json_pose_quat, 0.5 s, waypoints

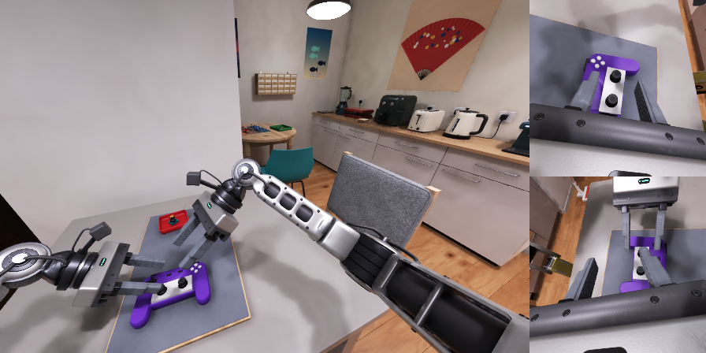R 405 121 188, -37 70 -61, 89 45 -2, 60. L 415 200 104, 17 -80 -57, -98 -21 0, 52. Base. Camera 130 -13 497, 87 -12 -47, -14 -99 0
{"right": {"position": [0.405, 0.121, 0.188], "rotation": [0.380, -0.474, -0.763, -0.221], "gripper": 0.060}, "left": {"position": [0.415, 0.200, 0.104], "rotation": [0.290, 0.691, -0.557, 0.358], "gripper": 0.052}, "base": [0.000, 0.000, 0.000]}

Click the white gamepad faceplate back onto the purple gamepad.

{"right": {"position": [0.404, 0.121, 0.188]}, "left": {"position": [0.404, 0.251, 0.173], "rotation": [0.293, 0.689, -0.556, 0.360], "gripper": 0.080}}
